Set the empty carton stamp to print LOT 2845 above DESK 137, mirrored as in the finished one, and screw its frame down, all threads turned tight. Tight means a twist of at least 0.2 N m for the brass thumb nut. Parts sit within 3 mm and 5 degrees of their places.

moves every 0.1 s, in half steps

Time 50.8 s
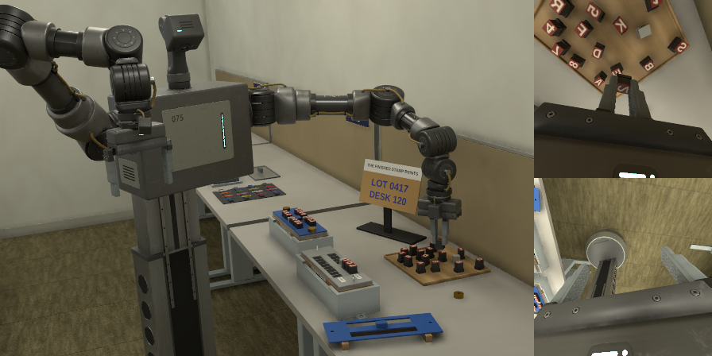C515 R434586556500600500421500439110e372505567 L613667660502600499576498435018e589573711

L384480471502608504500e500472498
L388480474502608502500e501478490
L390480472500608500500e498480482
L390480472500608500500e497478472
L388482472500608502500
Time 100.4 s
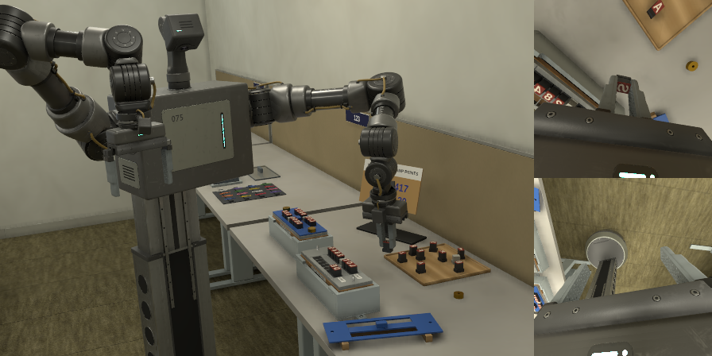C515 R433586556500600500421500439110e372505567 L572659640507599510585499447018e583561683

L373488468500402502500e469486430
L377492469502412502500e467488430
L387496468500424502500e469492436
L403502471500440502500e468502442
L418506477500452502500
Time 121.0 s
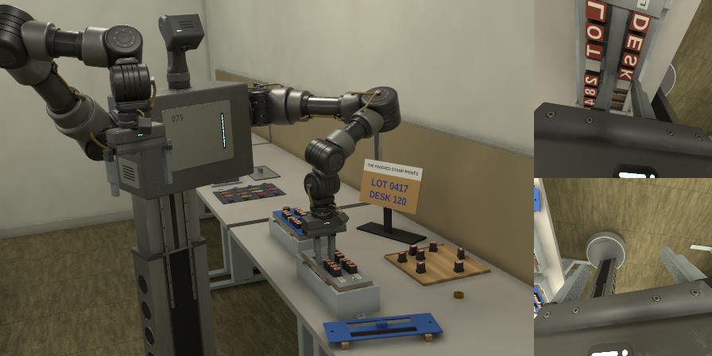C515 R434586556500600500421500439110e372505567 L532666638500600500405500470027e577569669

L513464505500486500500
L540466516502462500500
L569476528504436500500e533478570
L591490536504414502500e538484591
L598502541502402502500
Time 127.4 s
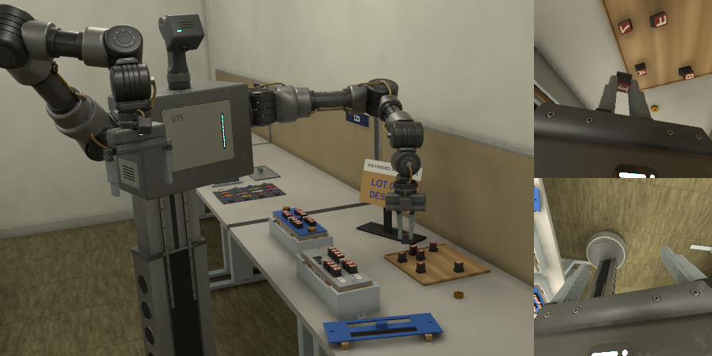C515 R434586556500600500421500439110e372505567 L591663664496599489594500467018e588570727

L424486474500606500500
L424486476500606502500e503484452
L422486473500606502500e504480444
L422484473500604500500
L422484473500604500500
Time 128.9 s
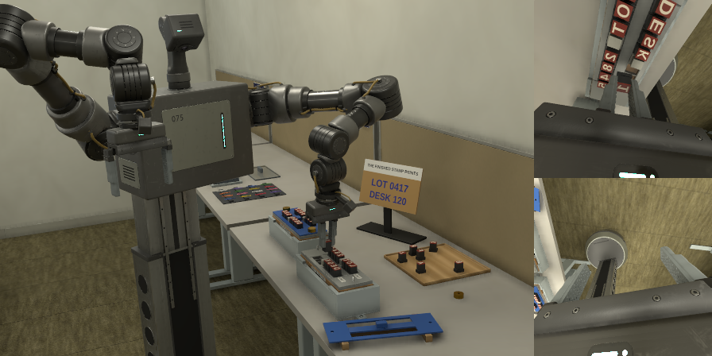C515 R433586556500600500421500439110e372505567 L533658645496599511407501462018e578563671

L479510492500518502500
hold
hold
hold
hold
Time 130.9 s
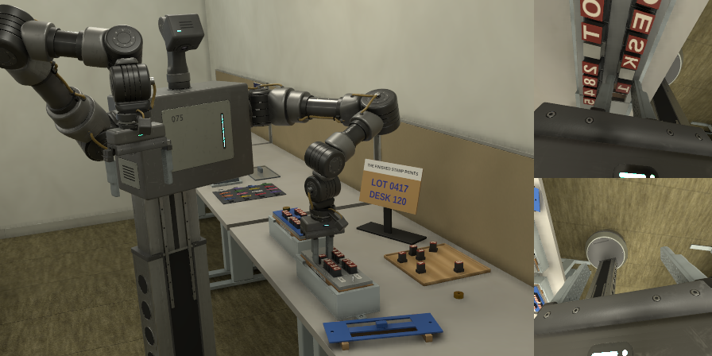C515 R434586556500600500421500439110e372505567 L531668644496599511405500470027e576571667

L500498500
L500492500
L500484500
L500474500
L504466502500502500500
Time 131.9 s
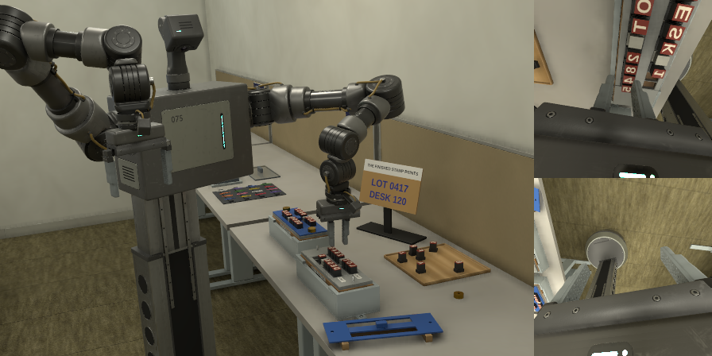C515 R433586556500600500421500439110e372505567 L546660653498600509402500481027e584563685

L629518576494530499500
L627524574494534499500
L627526574492536499500
L625530574492536499500
L627530576494536499500e494514610
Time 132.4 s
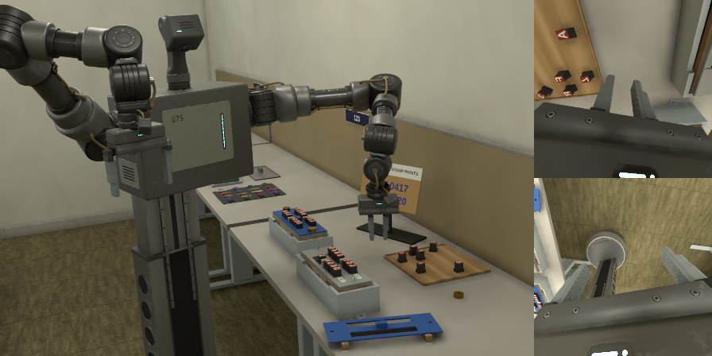C515 R433586556500600500421500439110e372505567 L577665671500600504400500508027e588567720

L627530574494536499500e490518591
L627530574494536499500e488522577
L621530571496532500500e490522553
L615528567498528500500e493514527
L600522557500522500500e497508506
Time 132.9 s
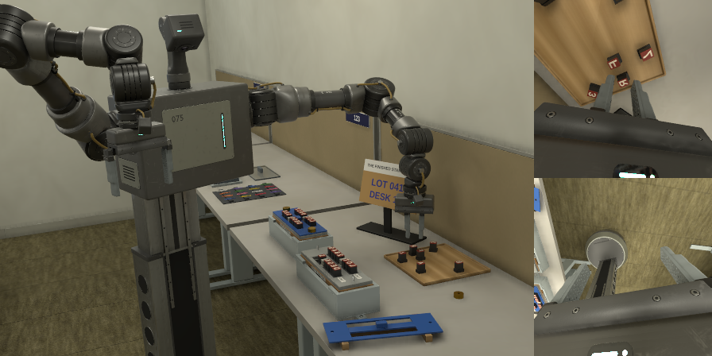C515 R434585556500600500421500439110e372505567 L607673689500600500406500535027e586571737

L581520547500518498500e500504496
L559514531500512498500e501508492
L542508521500508498500e499506494
L521504512e500504496
L508502505
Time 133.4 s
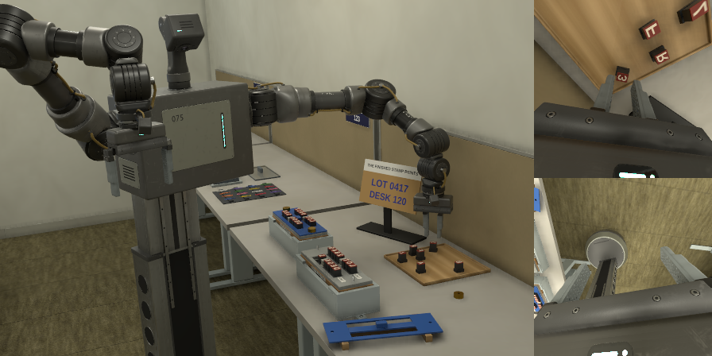C515 R434585556500600500421500439110e372505567 L621676698500600500410500544027e586573736

hold
hold
hold
L500514498
L500528498
L498538500
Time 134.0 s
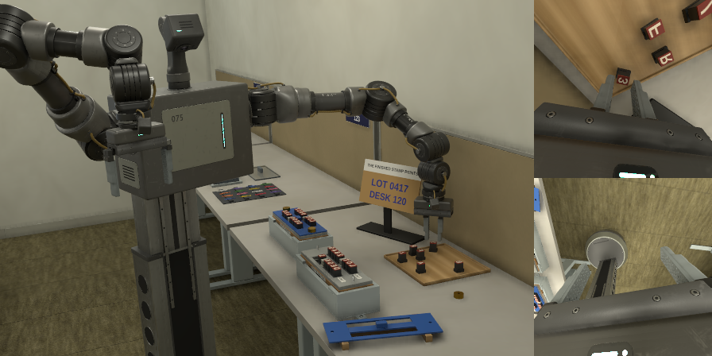C515 R433586556500600500421500439110e372505567 L621680698500600500410500544027e586574734

L500534500
L500526500
L500518500500500500485
hold
hold
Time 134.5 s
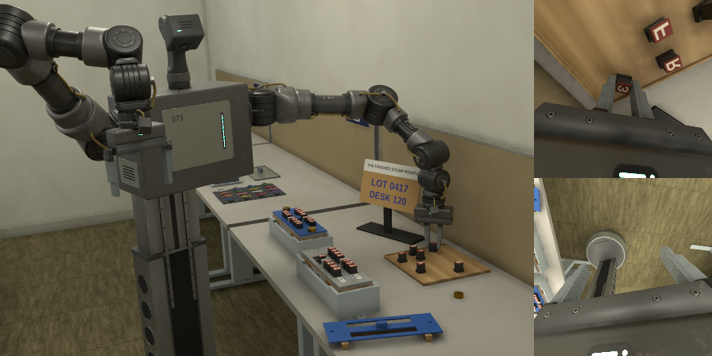C515 R434586556500600500421500439110e372505567 L621685698500600500410500544019e587577732

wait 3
L500500500500500500492
hold
hold
L498488500
L498476500
L500458500
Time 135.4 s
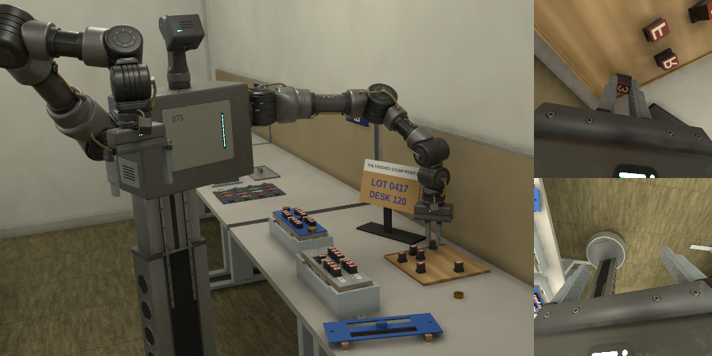C515 R434586556500600500421500439110e372505567 L621682698500600500410500544018e587576733

L496450498
L473444485500494500500
L443448470500488500500
L409456452500482500500
L386464439500476502500
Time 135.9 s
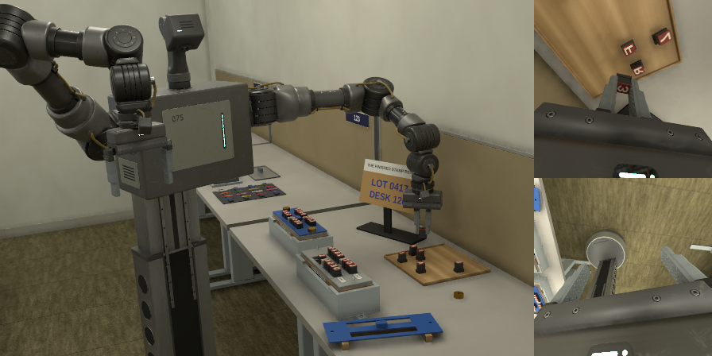C515 R434585556500600500421500439110e372505567 L609670691501600500406501535018e585571738

L373468432500472502500e506484485
L371468430500468502500
L369470429500466500500
L369472431500466502500
Re500500502 L367470429500464502500e512486411
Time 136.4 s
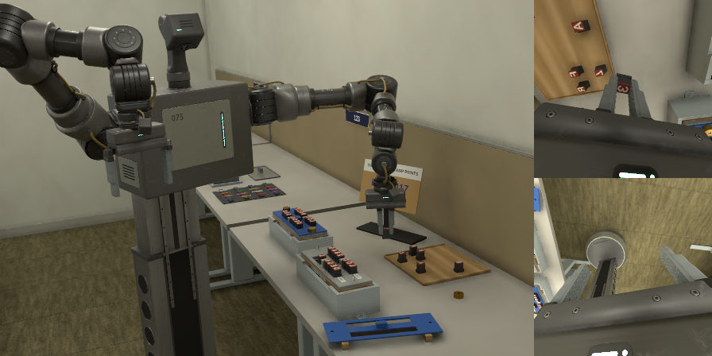C515 R434586556500600500421500439110e372505567 L577662674501600500400501509018e587568730

L369470429500464502500e508484390
L371474430500466502500e502484373
L369478429500466502500e493484358
L373484432500468502500e480488347
L382494439502472502500e465474341
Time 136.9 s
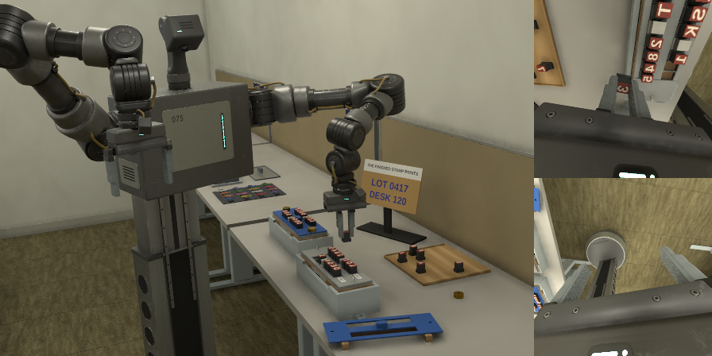C515 R434586556500600500421500439110e372505568 L546657657501600500402501481018e587564698

L397500447502478502500e459478359
L412502454500484500500e459488381
L437510467500488500500e465508416
L458514479
L481512490500496502500
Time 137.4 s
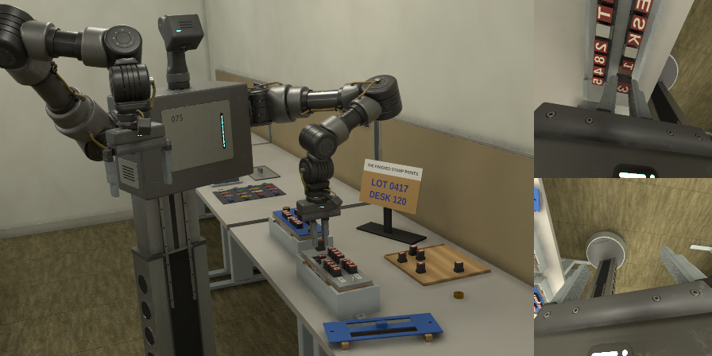C515 R433586556500600500421500439110e372505567 L529659648500600501404501471018e578562672

hold
hold
hold
hold
L498512500
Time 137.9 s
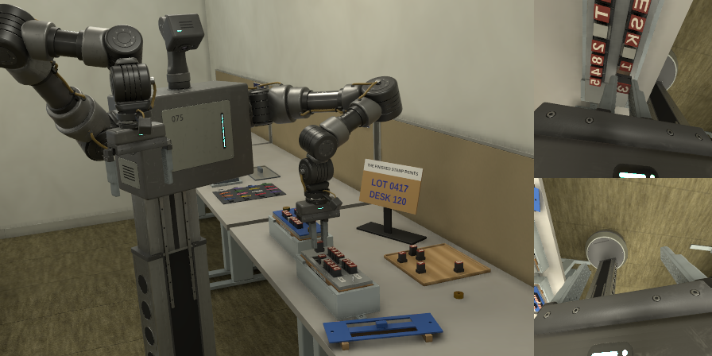C515 R433586556500600500421500439110e372505567 L529659648500600500405500470018e578563671

L500526500
L500532500
L502526500
L500520500
L500516502
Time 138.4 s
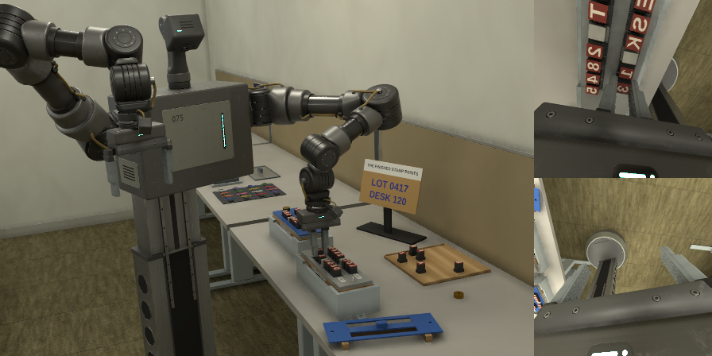C515 R434586556500600500421500439110e372505567 L529666648500600500405500470018e578569671

L498516502
L500514500
L500512500
hold
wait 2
L500500500500500500510
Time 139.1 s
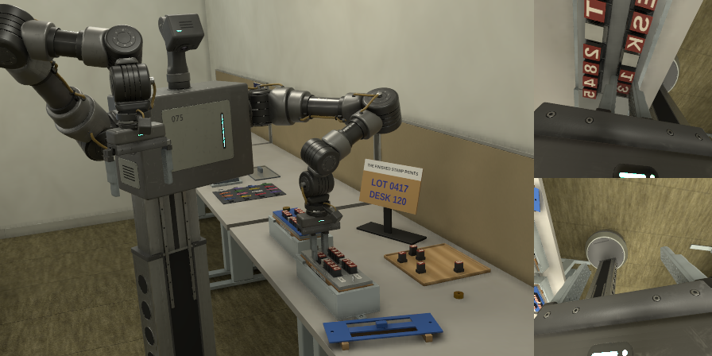C515 R433586556500600500421500439110e372505567 L529668648500600500405500470018e578571671

L500500500500500500509
hold
hold
L500496500
L500490500
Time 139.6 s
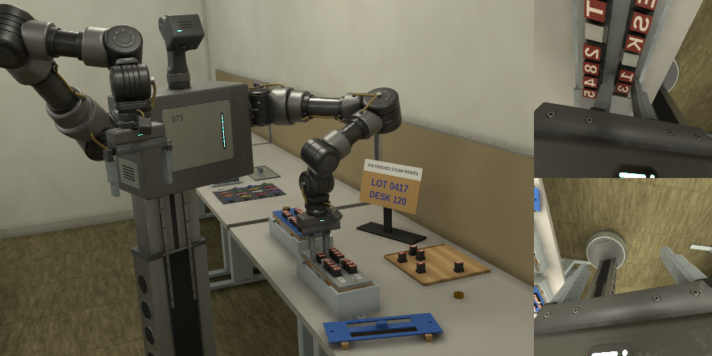C515 R434586556500600500421500439110e372505567 L529668648500600500405500470027e578571671

L500478500
L500468500
L511464507500486500500
L532468518500462500500
L555478528500436500500e527474567
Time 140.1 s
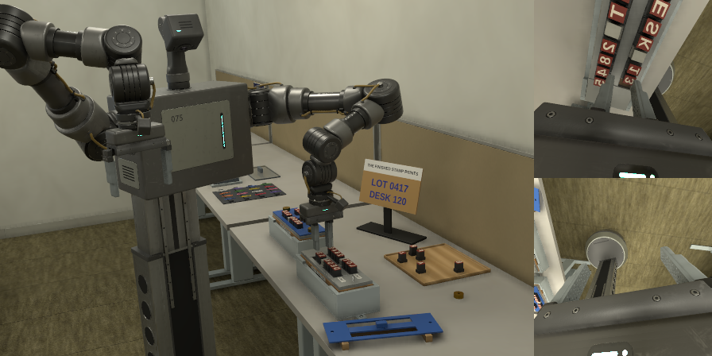C515 R433586556500600500421500439110e372505567 L533660649500600500411500455027e580565674

L571490536500418500500e533482586
L576500540500406500500e530492592
L574504538500400500500
L569508536500400500500
L565510533500400500500
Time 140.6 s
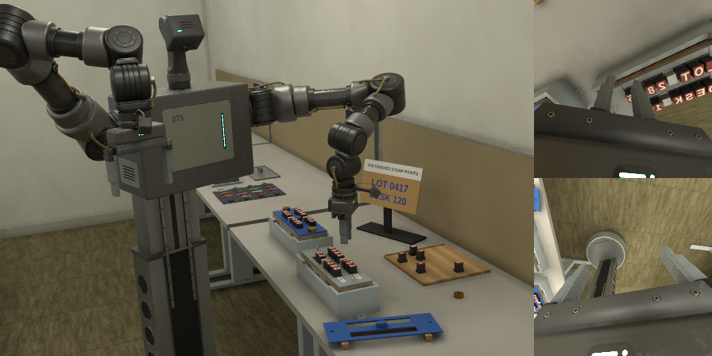C515 R434586556500600500421500439110e372505567 L551661659500600500470500405027e587564696

L563514533500400500500
L559516531500402500500e507512565
L559518531500400498500e504506555
L559520529500400498500
L559522531500400500500
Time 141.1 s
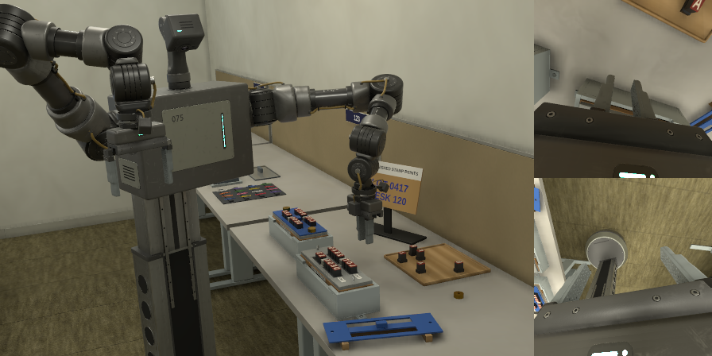C515 R434585556500600500421500439110e372505568 L565665666500600500552500415027e589566713

L559524531500400500500
L561524531500400500500
L563526533500400500500
L565524533500402500500e498508540
L567526533500406500500
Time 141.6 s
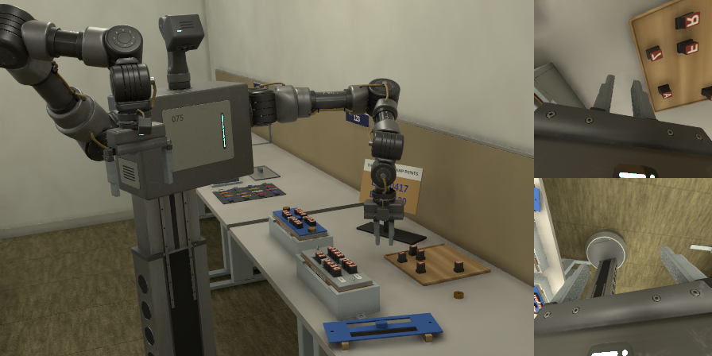C515 R434586556500600500421500439110e372505567 L581671674500600500598500482027e588571725

L563524531500416500500
L555522530500430500500
L548518525500446498500
L538514518500462498500
L525510511500476500500
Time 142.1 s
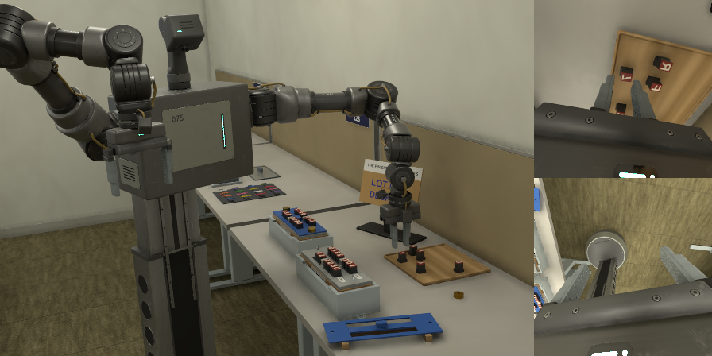C515 R434585556500600500421500439110e372505568 L593676680500600500595500531027e587573731

L511504505500488500500
hold
hold
hold
L498514500
L498530500
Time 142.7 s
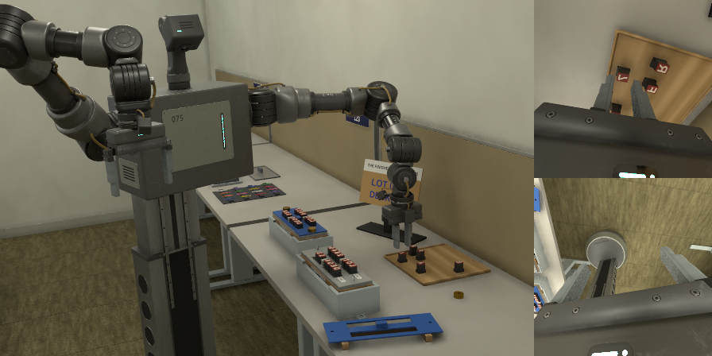C515 R433586556500600500421500439110e372505568 L593677681500600500594500534027e587574731

L500538500
L500536500
L500526500
L498518500500500500485
hold
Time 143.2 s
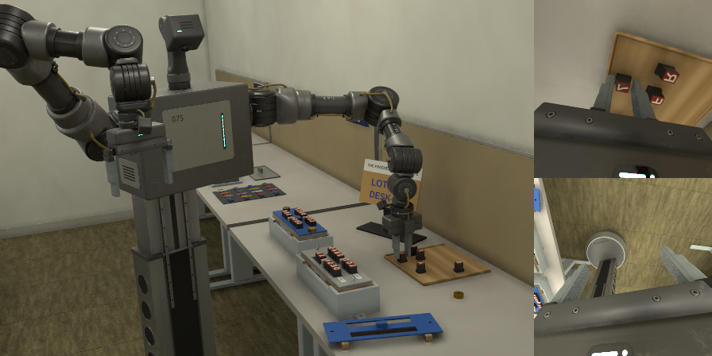C515 R434586556500600500421500439110e372505568 L593684681500600500594500534027e587578729

L500502500
hold
hold
L500500500500498500492
hold
hold
